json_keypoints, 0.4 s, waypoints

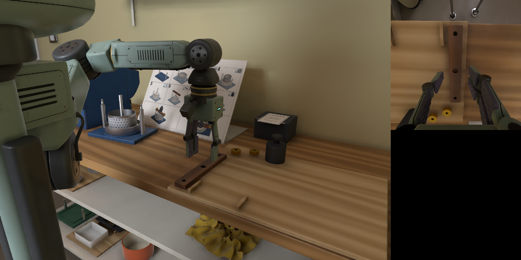R 549 -166 66, 0 1 -100, 13 99 1, 54. Base. Camera -60 -438 356, 85 41 -33, 43 -90 0
{"arm": {"points": [548.7, -166.5, 185.6, 544.0, -202.3, 65.4, 553.7, -129.2, 65.9]}, "base": [0.0, 0.0, 0.000]}

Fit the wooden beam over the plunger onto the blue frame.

{"arm": {"points": [548.1, -167.3, 178.6, 543.4, -203.6, 58.6, 553.2, -130.5, 58.7]}, "base": [-0.2, -0.1, 0.000]}
